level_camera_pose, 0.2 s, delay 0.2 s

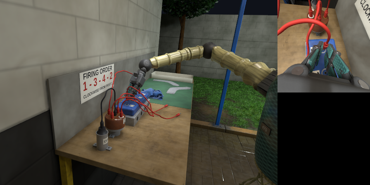R -39 353 1024, -40 78 -49, -78 0 63, 15. Camera 520, 2 31 95, 100 -5 0
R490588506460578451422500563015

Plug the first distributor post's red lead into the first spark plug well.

R490591506460578451422500563000
